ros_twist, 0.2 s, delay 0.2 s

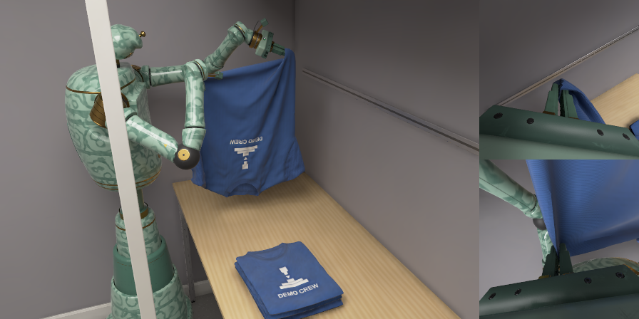R 327 -19 661, -3 93 -36, 17 -35 -92, 4. L 694 74 731, 91 -5 -41, -26 -84 -48, 6. Base. Camera 404 -1722 1072, 4 91 -41, 100 -6 -4

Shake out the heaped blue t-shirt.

right_twist: {linear: {x: -0.008, y: 0.025, z: -0.002}, angular: {x: 0.00, y: 0.00, z: 0.00}}
right_gripper: {position: 0.004}
left_twist: {linear: {x: -0.022, y: 0.093, z: 0.000}, angular: {x: -0.05, y: -0.01, z: -0.03}}
left_gripper: {position: 0.007}
cmd_vel: {linear: {x: -0.001, y: 0.004}, angular: {z: 0.00}}
